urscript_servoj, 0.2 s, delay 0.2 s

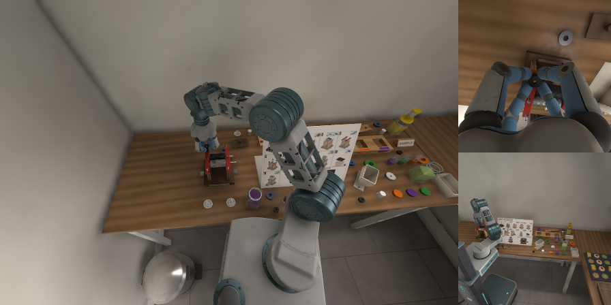R joints 14 -74 36 78 0 65 170, 449 359 157, 0 0 -100, -33 -94 0, 21, tips 0 -20 156, 20 0 157, 0 20 157, -19 0 157. Torso joints 586. Base. Head 10 55. Camera 11 176 767, 56 10 -82, 17 -98 0
servoj([0.2453, -1.2991, 0.6368, 1.3700, 0.0061, 1.1345, 2.9588])
rq_move(222)
set_thumb([0.000, -0.020, 0.156])
set_index([0.020, 0.000, 0.157])
set_middle([0.000, 0.020, 0.157])
set_ring([-0.019, 0.000, 0.157])
set_torso([0.586])
set_base([0.000, 0.000, 0.0000])
set_head([0.1752, 0.9607])

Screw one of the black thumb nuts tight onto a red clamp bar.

servoj([0.2437, -1.2968, 0.6346, 1.3671, 0.0040, 1.1406, 2.9171])
rq_move(243)
set_thumb([0.000, -0.019, 0.156])
set_index([0.020, 0.000, 0.158])
set_middle([0.000, 0.021, 0.157])
set_ring([-0.020, 0.000, 0.157])
set_base([0.000, 0.000, -0.0001])
